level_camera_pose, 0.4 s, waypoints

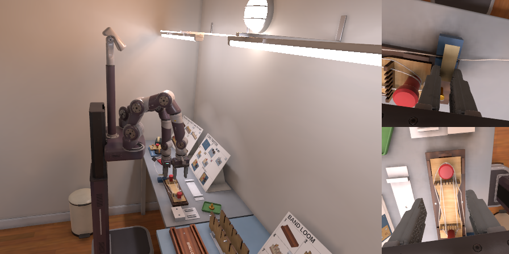R -7 821 1448, 1 100 0, -92 1 -39, 60. L -113 937 1672, -1 100 0, -30 0 95, 18. Base. Camera 992, 2 32 95, 100 -7 0
R498705612501600500408501461060 L472734668499600500470500595018 B500500500

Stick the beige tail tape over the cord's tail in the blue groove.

R498705612501600500408501460060 L472738668500600500470500595016
